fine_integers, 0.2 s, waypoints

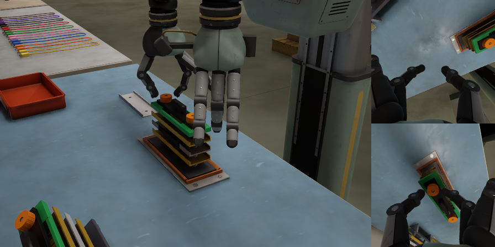R 427 9 147, 0 1 -100, -90 44 0, 33, tips 0 -26 145, 23 103 129, 0 25 147, -23 102 129. L 475 285 206, 1 0 -100, -59 -81 -1, 33, tips 0 27 145, 23 -103 129, 0 -25 147, -23 -100 132. Base. Camera 813 776 488, -44 -78 -45, -87 50 -1
42662,941,14716,-16638,26553,104,3329,0,-2645,14497,2303,10264,12920,0,2455,14665,-2303,10212,12899,47488,28546,20639,-29837,9658,-81,3348,0,2658,14481,2303,-10269,12898,0,-2460,14654,-2303,-9976,13173,0,0,0

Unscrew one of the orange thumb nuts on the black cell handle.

42646,999,14141,-9850,29746,61,3309,0,-2665,14494,2303,10255,12932,0,2376,14670,-2303,10195,12975,47504,28533,20674,-29824,9657,-94,3364,0,2593,14539,2303,-10252,12913,0,-2470,14594,-2303,-10288,12871,-7,-17,1
